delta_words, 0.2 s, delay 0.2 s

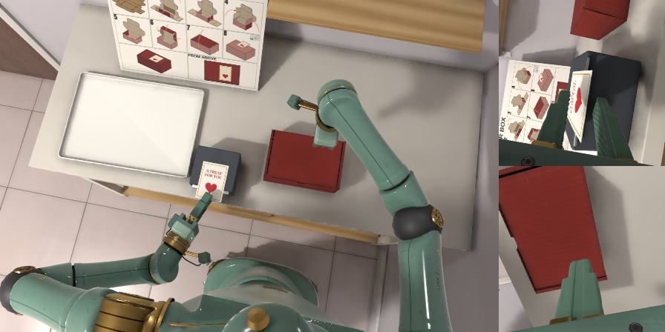R 169 946 287, 0 100 0, 18 0 98, 0. L -119 1045 141, 52 17 84, -9 99 -14, 26. Base. Camera 1923, -1 98 22, 100 1 0

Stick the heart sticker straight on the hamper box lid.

R right 0 L left 1 near 1 close 26 B500500500
